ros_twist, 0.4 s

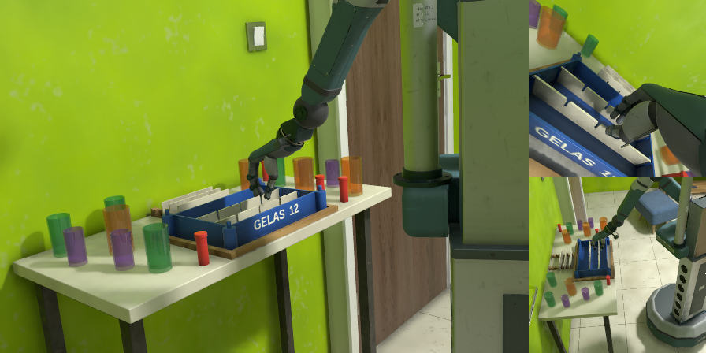R 284 540 81, 2 14 -99, 46 88 14, 14, tips 15 32 125, 21 61 125, 4 61 125. Base. Camera -953 157 411, 93 28 -22, 27 -96 -8

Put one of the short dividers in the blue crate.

twist: {linear: {x: -0.002, y: 0.000, z: 0.122}, angular: {x: 0.00, y: 0.00, z: 0.00}}
gripper: {position: 0.014}
thumb: {thumb_x: 0.000, thumb_y: 0.000, thumb_z: 0.000}
index: {index_x: 0.000, index_y: 0.000, index_z: 0.000}
middle: {middle_x: 0.000, middle_y: 0.000, middle_z: 0.000}
cmd_vel: {linear: {x: 0.000, y: 0.000}, angular: {z: 0.000}}
